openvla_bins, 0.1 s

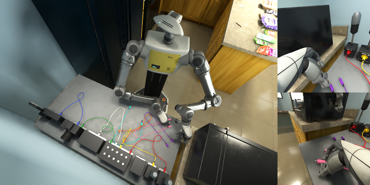R 277 260 1262, 46 32 83, 22 86 -46, 0, tips 18 39 122, 21 62 123, 7 47 73, -11 43 65. L 312 355 1034, -35 61 71, -55 -75 37, 10, tips 17 -32 122, 18 -70 123, 7 -47 80, -11 -43 71. Base. Camera 1229, 4 -47 -88

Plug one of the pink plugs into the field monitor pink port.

126 124 117 128 127 128 0 128 128 128 128 128 128 128 128 128 128 128 127 128 128 128 128 128 128 24 128 128 128 128 128 128 128 128 128 128 128 128 128 128 128
